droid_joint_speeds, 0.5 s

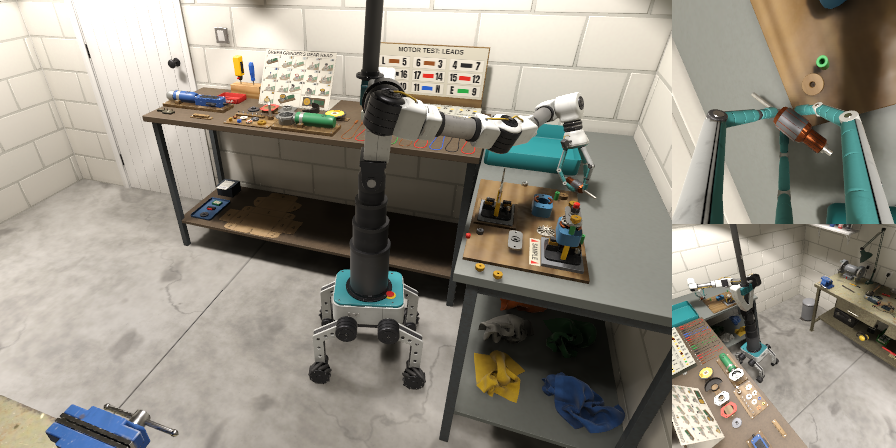R joints 77 -10 -77 46 43 -100 -56, 747 15 889, 23 -39 -89, -26 86 -44, 32, tips 0 -17 197, 20 14 199, -23 13 199. Torso joints 343. Base. Camera 22 -1445 1658, -9 83 -54, 100 9 -2

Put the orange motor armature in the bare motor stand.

[-0.06, -0.04, 0.15, -0.04, -0.15, -0.02, -0.07, 0.91, 0.000, -0.005, 0.002, 0.002, 0.003, 0.000, 0.001, 0.002, -0.002, 0.044, 0.000, 0.000, 0.000]
